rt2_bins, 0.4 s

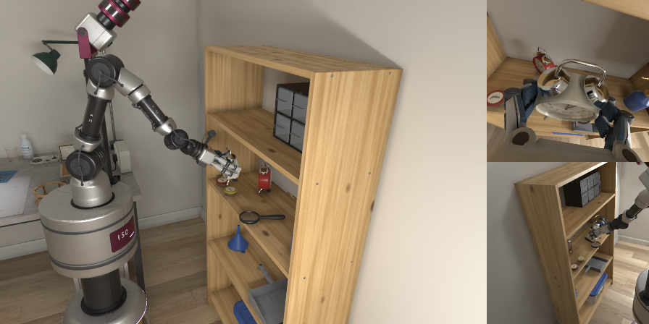R 516 253 1058, 65 55 -53, 65 -76 1, 98. Camera 955 -910 1616, -29 87 -40, 94 33 3

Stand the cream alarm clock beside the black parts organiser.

0 103 107 194 126 123 96 79
